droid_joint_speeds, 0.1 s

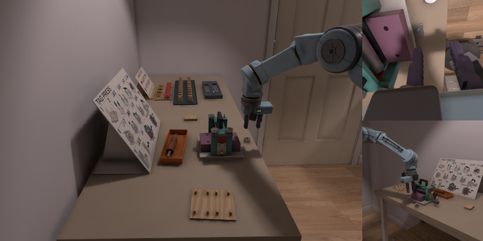R joints 7 59 -2 61 -16 63 4, 738 -103 100, 10 -4 -99, -50 -87 -2, 35. Torso joints 581. Base. Camera 127 605 529, 76 -51 -41, -57 -82 -3

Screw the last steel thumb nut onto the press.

[0.59, 0.06, 0.78, 0.30, -0.03, -1.01, -1.56, 0.51, 0.000, 0.000, 0.000, 0.00]
